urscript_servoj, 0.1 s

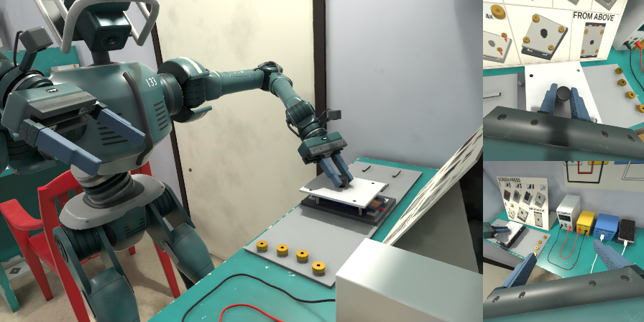R joints 56 61 -16 141 -100 87 33, 395 -195 1112, 70 40 -59, 52 -85 4, 110. L joints 85 82 -101 122 -128 33 37, 491 296 890, 70 -28 -66, -37 -93 0, 25. Torso joints 334. Base. Camera 810 -392 1234, -64 68 -35, 75 65 -10
servoj([0.9788, 1.0724, -0.2718, 2.4605, -1.7522, 1.5268, 0.5784]) # right
rq_move(0) # right
servoj([1.4785, 1.4228, -1.7640, 2.1285, -2.2303, 0.5673, 0.6544]) # left
rq_move(197) # left
set_torso([0.334])
set_base([0.000, 0.000, 0.0000])

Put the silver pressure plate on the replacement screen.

servoj([0.9772, 1.0740, -0.2704, 2.4613, -1.7519, 1.5260, 0.5784]) # right
servoj([1.4797, 1.4654, -1.7658, 2.0887, -2.1289, 0.5240, 0.5250]) # left
rq_move(220) # left
set_base([0.000, 0.000, 0.0001])
